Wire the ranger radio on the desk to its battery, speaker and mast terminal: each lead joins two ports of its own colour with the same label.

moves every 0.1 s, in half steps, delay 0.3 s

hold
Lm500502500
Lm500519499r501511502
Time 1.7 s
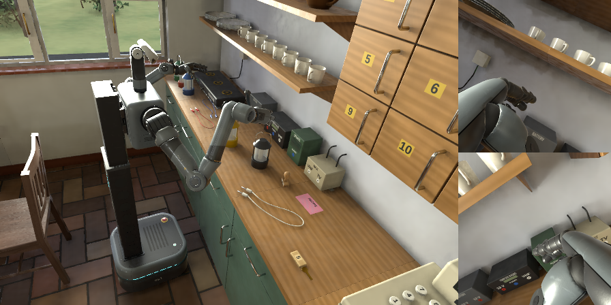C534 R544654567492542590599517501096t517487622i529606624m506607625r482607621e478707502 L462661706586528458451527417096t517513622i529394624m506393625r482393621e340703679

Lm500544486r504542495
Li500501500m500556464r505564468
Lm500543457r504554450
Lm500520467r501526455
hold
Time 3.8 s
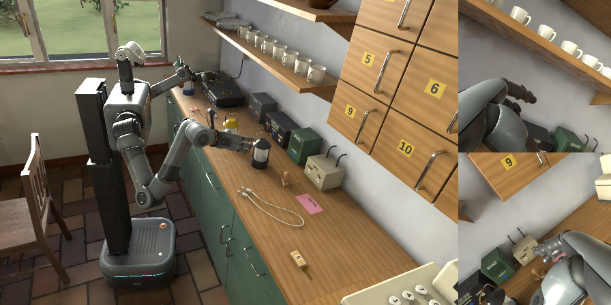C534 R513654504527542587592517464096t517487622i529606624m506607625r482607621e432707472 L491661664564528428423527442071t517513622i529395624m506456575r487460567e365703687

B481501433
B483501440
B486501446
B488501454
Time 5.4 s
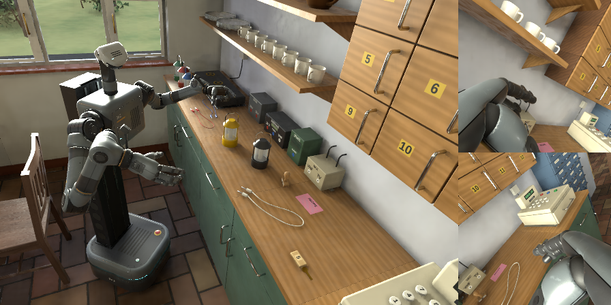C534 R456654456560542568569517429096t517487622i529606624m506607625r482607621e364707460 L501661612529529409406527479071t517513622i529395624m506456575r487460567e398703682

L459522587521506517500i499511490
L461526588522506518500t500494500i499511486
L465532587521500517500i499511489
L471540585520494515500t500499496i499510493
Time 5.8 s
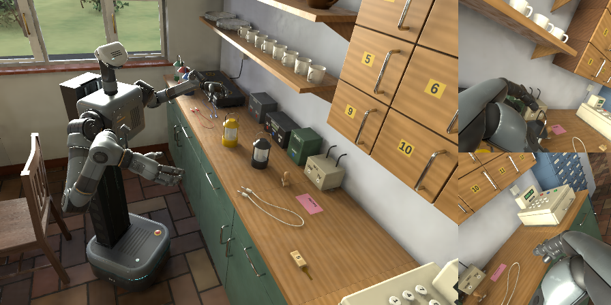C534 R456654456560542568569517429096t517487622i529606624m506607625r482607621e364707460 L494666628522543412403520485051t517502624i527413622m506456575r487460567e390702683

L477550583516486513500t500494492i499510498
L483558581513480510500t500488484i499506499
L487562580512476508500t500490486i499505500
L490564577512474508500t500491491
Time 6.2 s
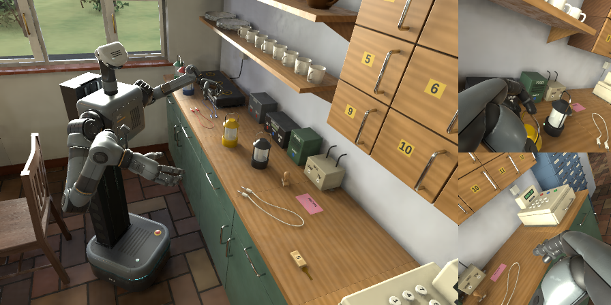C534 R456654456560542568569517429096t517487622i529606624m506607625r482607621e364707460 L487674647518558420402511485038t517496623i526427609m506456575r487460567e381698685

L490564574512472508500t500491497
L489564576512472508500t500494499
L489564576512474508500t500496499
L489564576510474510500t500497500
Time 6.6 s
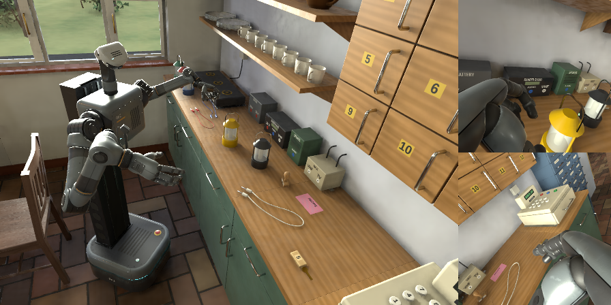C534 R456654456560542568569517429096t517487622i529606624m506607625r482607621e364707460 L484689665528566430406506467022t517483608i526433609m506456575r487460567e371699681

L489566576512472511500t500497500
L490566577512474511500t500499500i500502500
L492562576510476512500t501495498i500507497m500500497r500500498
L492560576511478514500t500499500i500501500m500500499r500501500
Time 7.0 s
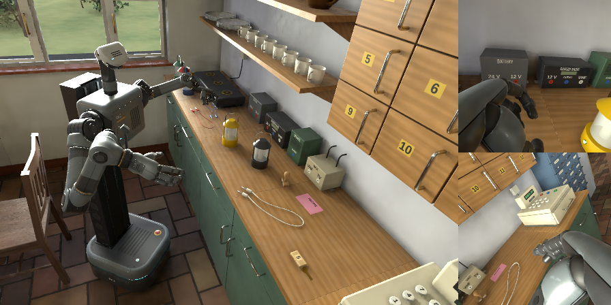C534 R456654456560542568569517429096t517487622i529606624m506607625r482607621e364707460 L482705685537574445415503447015t517476608i526433609m506456575r487460567e362699678

L494558579515484516500t500499500i500498500m500500501r500500501
L500556582518492519500m500500502r500500501
L502554583519498523500m500500501
L504548582520502525500
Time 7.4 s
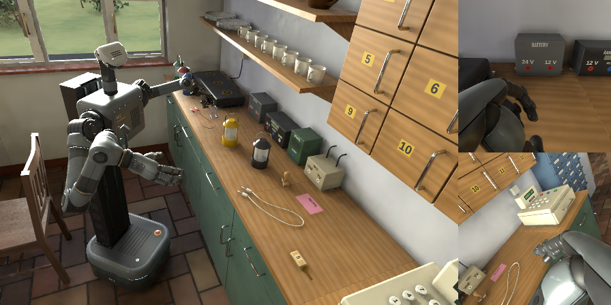C534 R456654456560542568569517429096t517487622i529606624m506607625r482607621e364707460 L480719703537583458424500435012t518474607i526436608m506456574r487460566e362697679

L504536566518502522500
L504526546513500516500
L502512522508500509500
L499502506
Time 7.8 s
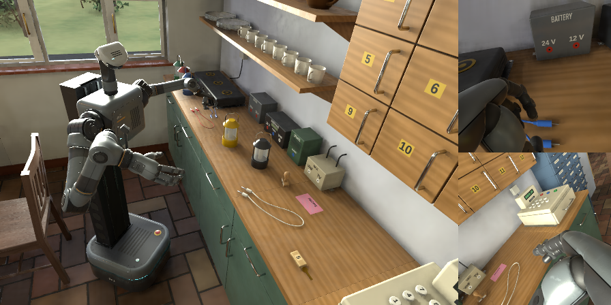C534 R456654456560542568569517429096t517487622i529606624m506607625r482607621e364707460 L480730719523592468424496435013t518474607i526433609m506456575r487460567e368692684

hold
hold
L502520490
L504542479
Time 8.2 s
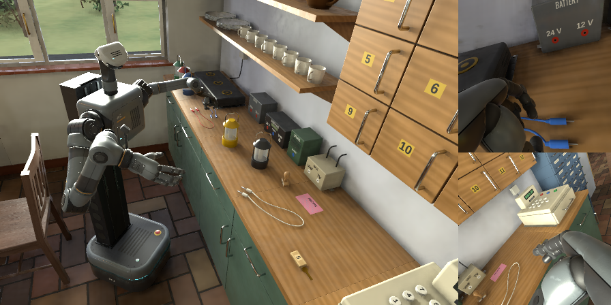C534 R456654456560542568569517429096t517487622i529606623m506607625r482607621e364707460 L480732723517594472425495435013t518474607i526433609m506456575r487460567e372690687

L504548479500498497500
L503546482
L501536489
L500524497
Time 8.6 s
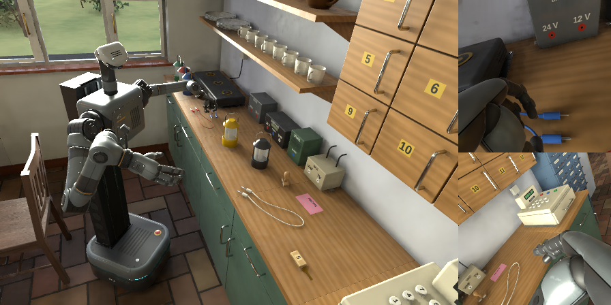C534 R456654456560542568569517429096t517487622i529606624m506607625r482607621e364707460 L481739720518594472425495434013t518474607i526433609m506456575r487460567e372692686

Li500500501
hold
hold
hold
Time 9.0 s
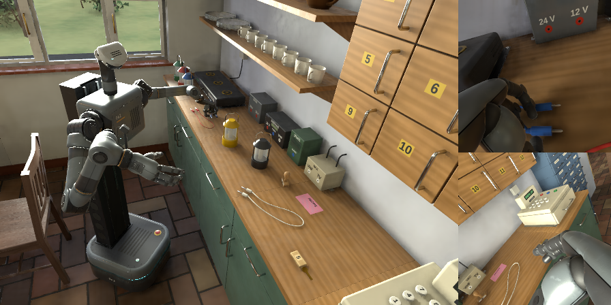C534 R456654456560542568569517429096t517487622i529606623m506607625r482607621e364707460 L481744719520594473425497434013t518474607i526434608m506456575r487460567e371694684

Lt500498500i500502501
Lt500495500i500504501
hold
Li500504500
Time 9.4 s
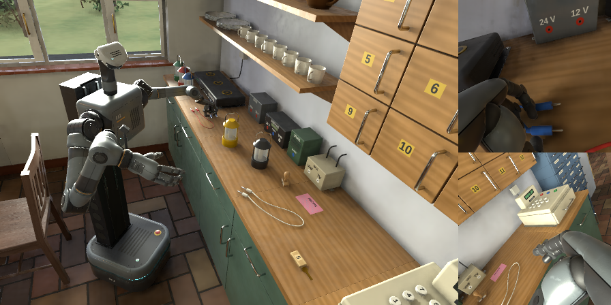C534 R456654456560542568569517429096t517487622i529606624m506607625r482607621e364707460 L481744719520594473425497434013t518474607i526434608m506456575r487460567e371695684

Li500504500
Lt500499500i500504500
Lt500504501i500505500
Li500505500
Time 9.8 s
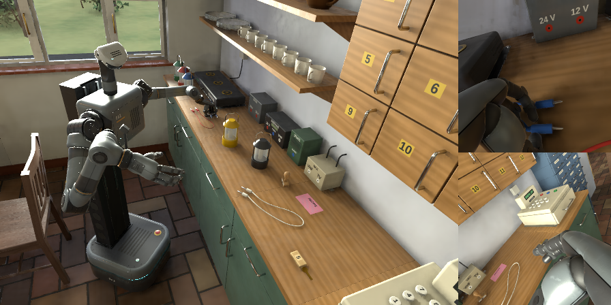C534 R456654456560542568569517429096t517487622i529606624m506607625r482607621e364707460 L481744718520594473425496434005t518469607i525439609m506456575r487460567e371695684

Li500505500
R503500503 Li500505500
Li500505500
L497506500t500498500i500503498m500500499r500500499
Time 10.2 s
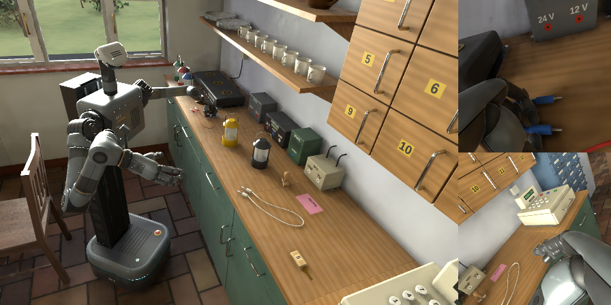C534 R456654456560542568569517429096t517487622i529606623m506607625r482607621e364707460 L482744719519594473425496434004t518471606i525444609m506456575r487460567e372694685

Lt501492498i500506496m500500497r500500497
Lt501488497i499509494
Lm500500497r500500497
Lm500500497r500500497
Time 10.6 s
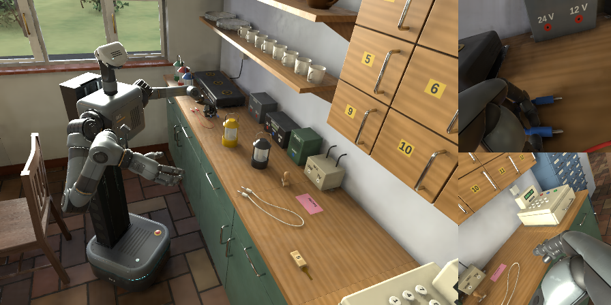C534 R456654456560542568568517429096t517487622i529606624m506607625r482607621e364707460 L481744718519594472425496434003t518471606i524447608m506456575r487460566e372694685

L500504503t501489497i499510495m500500497r500500497
L500488503m500500497r500500497e500500500
L500466503t501489496m500500497r500500497e498490504
R500500500 L502444496498496501500t501491497i499508496m500500497e496476511
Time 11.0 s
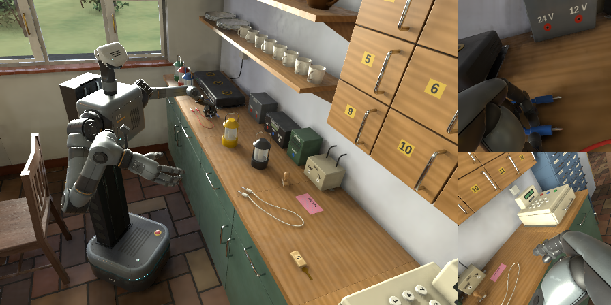C534 R456654456560542568569517429096t517487622i529606624m506607625r482607621e364707460 L481744718519594472425496434001t518469607i524448608m506456570r487460562e372694685

L501430489495492504500t501494498i499506497m500500497r500499497e500468516
L504432479493486508500m500500497e504464517
R499500498 L507440471489480512500t502492497i499507496m500500497
L509448467486476514500i499508495m500499498r500499499
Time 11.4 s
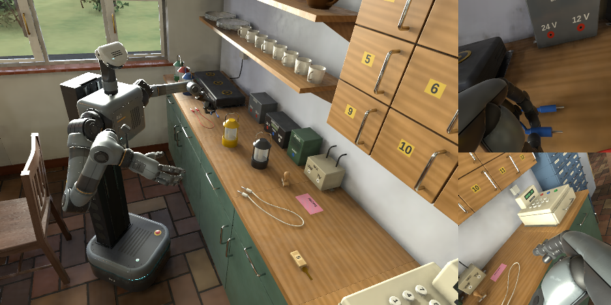C534 R457654457560542568569517429096t517487622i529606624m506607625r482607621e364707460 L481736718519594472427494432000t516469608i524448609m506456567r487460559e371692686

L508452465486474514500t502490496i499509495
L505452468487474513500t502489496i499510494r500499499
L505454468487476513500t503488495i499511493e526488510
L504462473488480510500t503487495e528502506
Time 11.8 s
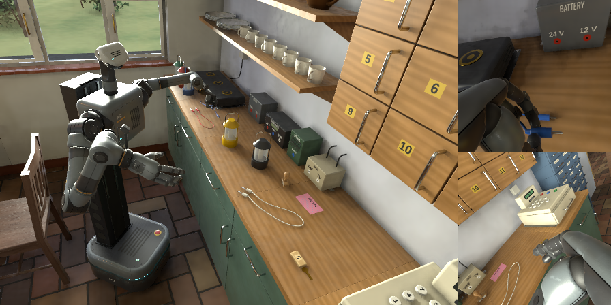C534 R456654457560542568569517429096t517487622i529606624m506607625r482607621e364707460 L483721710515593466442480421001t516469608i524448609m506455564r487458557e374682690

L505472483492486506500e521504504
L504486492497494505500t503489495i499510493e514504502
L500496497t503493497i500507496e506500501
R500500500 L498500501500500500500t503494497i500506496
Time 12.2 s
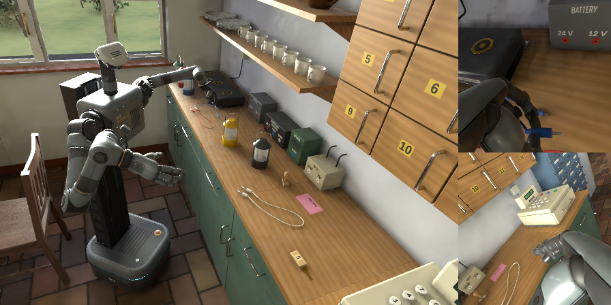C534 R456654456560542568569517429096t517487622i529606624m506607625r482607621e364707460 L484713705514591461457470415000t515468608i524448610m506455564r486457556e379681692

hold
hold
hold
L502500499 B500500500
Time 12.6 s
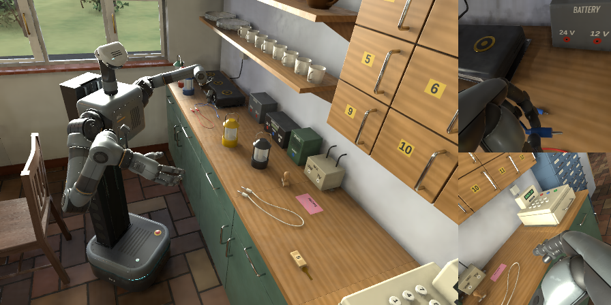C534 R456654456560542568569517429096t517487622i529606623m506607625r482607621e364707460 L483712704514591460458469415001t516469608i524448610m506455564r486457556e380681692

B505500496
B516500486
B529499470
R511506494 L511502494 B541498452
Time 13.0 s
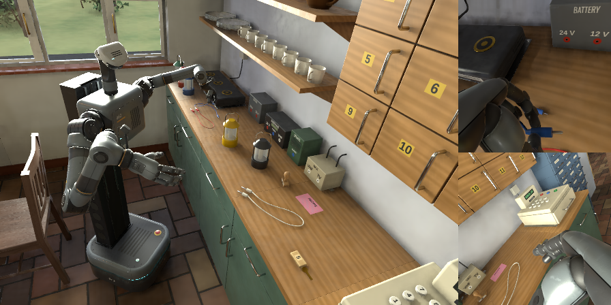C534 R457654457560542568569517429096t517487622i529606624m506607625r482607621e365707460 L484712705514591460458469415001t516469608i524448609m506455564r486457556e380681692

R510506490 L512502490t502492497i500507496 B550496440
L508500491t502493498i500506497 B557495436
R498502494 B561494435
B562494438
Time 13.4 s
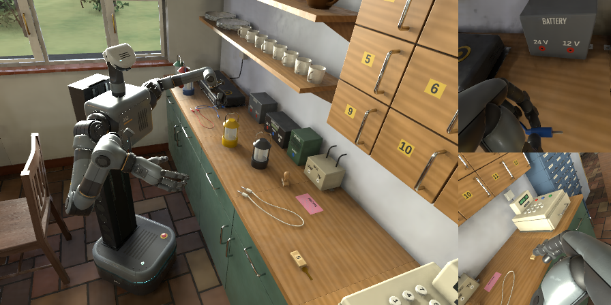C534 R462654446564542564564516425096t517487622i529606624m506607625r482607621e370707456 L505712691512591459452469418001t516469608i524448609m506455564r486457556e396681687

B561494441
B557494448
B551495455
B543496466
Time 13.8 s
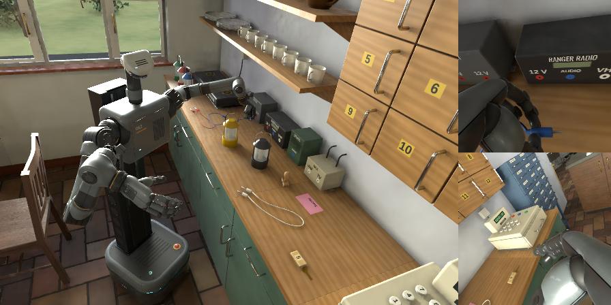C534 R461654418575542551549517415096t517487622i529606624m506607625r482607621e372707445 L548713652504591458438469428001t516469608i524448610m506455564r486457556e440681668

R495498504 L494498505 B531496477
B518497488
R496494508 L493498511
hold
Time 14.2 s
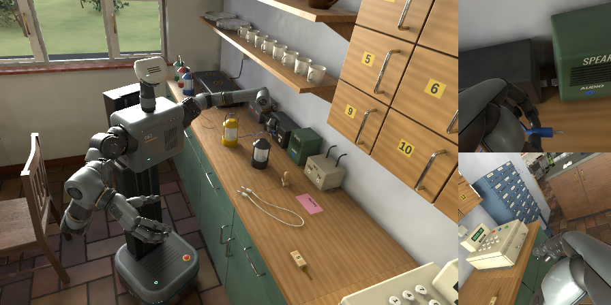C534 R459655396581542541537517409096t517487622i529606623m506607625r482607621e374707436 L577713616498591459429469437001t516469608i524448610m506455564r486457556e473680646

hold
hold
R503504495
hold
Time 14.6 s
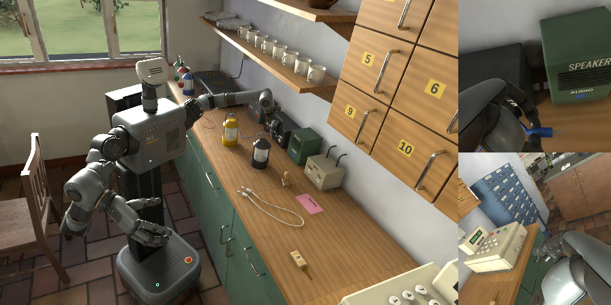C534 R460654396581542540537517409096t517487622i529606623m506607625r482607621e375707434 L578712615498591458429469437001t516469608i524448610m506455564r486457556e478680642

hold
hold
hold
hold
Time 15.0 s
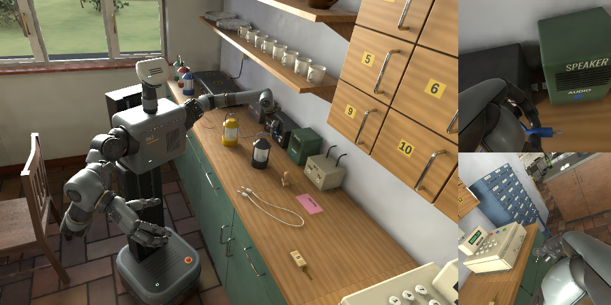C534 R459654395581542540536517408096t517487622i529606623m506607625r482607621e375707434 L579712614498591458428469437001t516469608i524448610m506455564r486457556e478681642

L508498488504492499500 B500500500
L517496476507482499500
L524494466510474500500
L527494460512468498500
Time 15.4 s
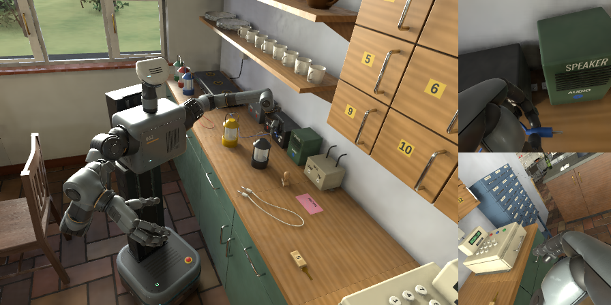C534 R459654395581542540536517408096t517487622i529606623m506607625r482607621e375707434 L580712613499591459430470435001t516469608i524448610m506455564r486457556e479680642

L530494458514466499500t501492497i499507496
L531494455514466499500t501491496i499508495
L531494455513466500500t502490495i500509494
L532494457514466502500t502489495i499510493
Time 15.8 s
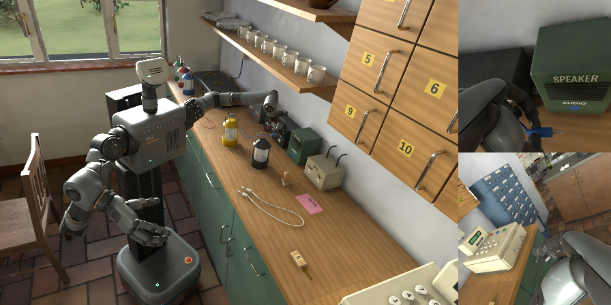C534 R459654395581542540536517408096t517487622i529606623m506607625r482607621e375707434 L586711605508594468446477419001t516469608i524448610m506455564r486457556e490674640

L532494457514466502500t503488495i499511493e576452457
L530494461511466501500
L525498467508466501500
L515506477506464501500
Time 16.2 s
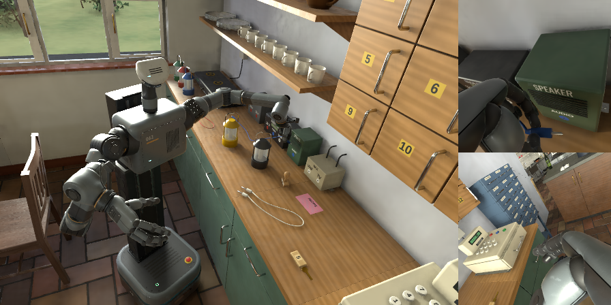C534 R459654395581542540536517408096t517487622i529606623m506607625r482607621e375707434 L593711596514597481470486406000t515468608i524448609m506455564r486457556e506664632

L504518489500464497500e529490472
L497528500497464493500e514520489
L491536505494466492500
L489538506494466492500t503491496i499508494
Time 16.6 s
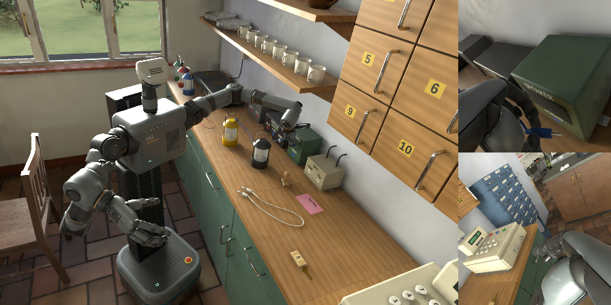C534 R459654395581542540536517408096t517487622i529606623m506607625r482607621e375707434 L597711590517598490493491401000t515468608i524449610m506455564r486457556e515655624

L488540507494466492500t503494497i500506496
L488536504494466492500e503508497
L489536506494466492500
L489534506494466489500t502493497
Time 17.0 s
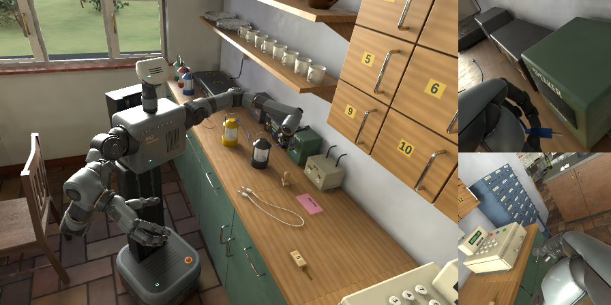C534 R459654395581542540536517408096t517487622i529606623m506607625r482607621e375707434 L595719591525596491519486403000t515469608i524449610m506455564r486457556e517661622

L488538507497466490500
L489536506497466490500
L491536505497464490500
L491534505498466491500
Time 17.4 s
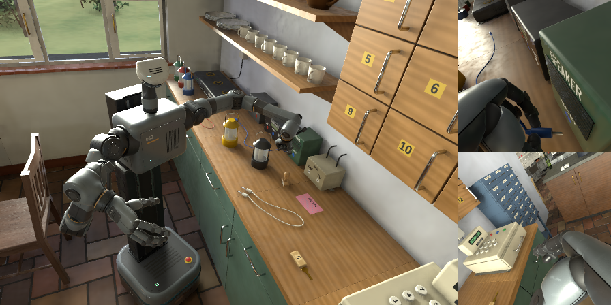C534 R459654395581542540536517408096t517487622i529606623m506607625r482607621e375707434 L593727593534594495543480412001t516469608i524448609m506455564r486457556e518664622

L491528505499474493500
L493520503498482494500
L497510503497490497500
hold
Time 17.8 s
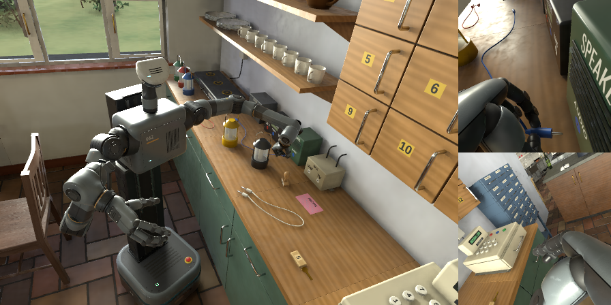C534 R459654395581542540536517408096t517487622i529606623m506607625r482607621e375707434 L591735594541591503562475426001t515469608i524448609m506455564r486457556e518670622

hold
L508500504500492497500
L518502506501484494500
L519502508501482494500
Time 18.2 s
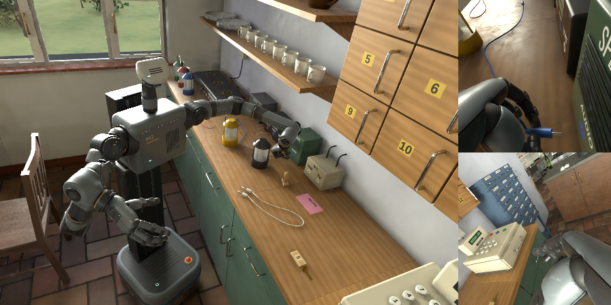C534 R459654395581542540536517408096t517487622i529606623m506607625r482607621e375707434 L591737594542590505567473430001t515469608i524448609m506455564r486457556e517672621

L518502506501486494500
L510502502500492497500
hold
hold
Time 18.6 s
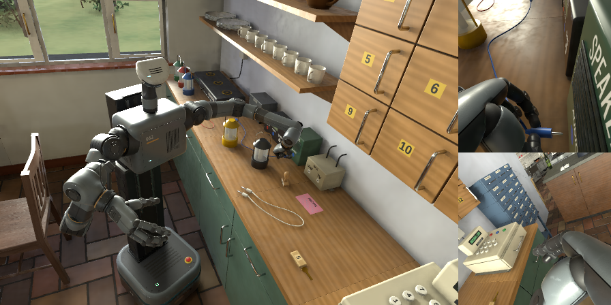C534 R459654395581542540536517408096t517487622i529606623m506607625r482607621e375707434 L595737596545589511573470439001t515469608i524448609m506455564r486457556e519675619

hold
L503498503
L507498505
L509500505
L510500502
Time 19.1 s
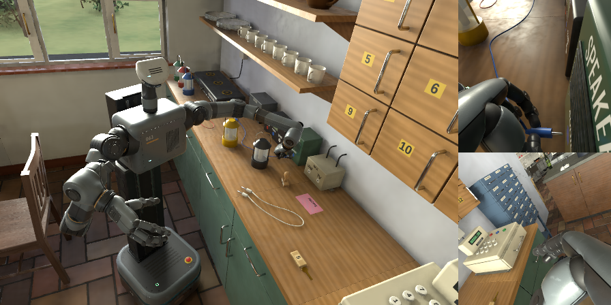C534 R459654395581542540536517408096t517487622i529606623m506607625r482607621e375707434 L595738596545589511574470440001t515469608i524448609m506455564r486457556e520675618

L507496502
L505494503
L504492505t503492497i499507496
L504492505t503491497i499508495
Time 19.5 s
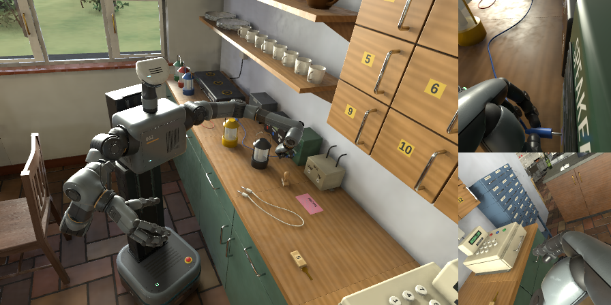C534 R459654395581542540536517408096t517487622i529606623m506607625r482607621e375707434 L597737597545589511574470440001t515469608i524448609m506455564r486457556e520675617

Lt503489496i499509494
Lt504488495i499510493
Lt504487495i499511493
L503498500t504487494i499512492
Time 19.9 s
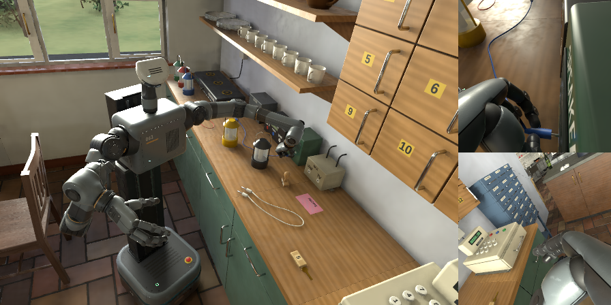C534 R459654395581542540536517408096t517487622i529606623m506607625r482607621e375707434 L597736597545589511574470439001t514469608i524448609m506455564r486457556e521674618

hold
hold
hold
hold
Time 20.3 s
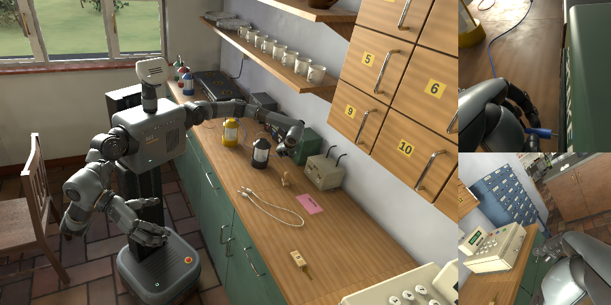C534 R459654395581542540536517408096t517487622i529606623m506607625r482607621e375707434 L597736597545589511574470439000t514468608i524448610m506455564r486457556e521674617

L504498502t505484493i499514490
Lt506478488i498520484r500500501
L507498502t507475486i498522482
L510498502
L510498502
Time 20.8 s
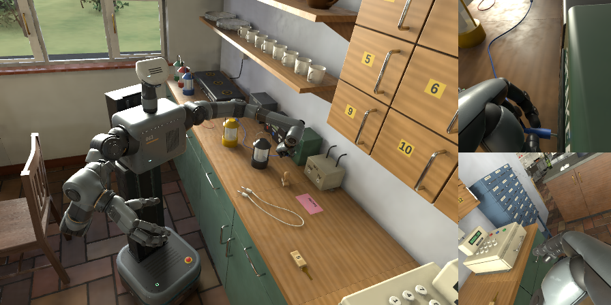C534 R459654395581542540536517408096t517487622i529606623m506607625r482607621e375707434 L598736597545589511574470439000t514468608i524448610m506455564r486457556e521674617

L510498502i498523481r500500499
L513498503
L515498503
L518498503
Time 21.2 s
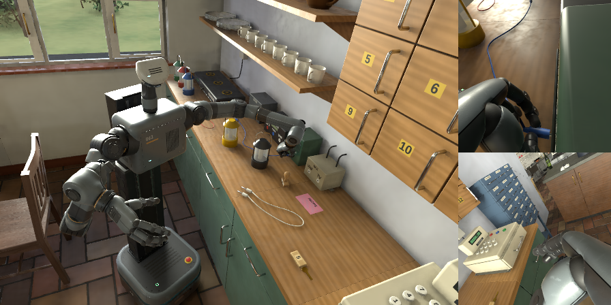C534 R459654395581542540536517408096t517487622i529606623m506607625r482607621e375707434 L598736598544589512574471440000t512466608i524448610m506455564r486457557e521675617

L517498505
L518498506
L519500505
hold
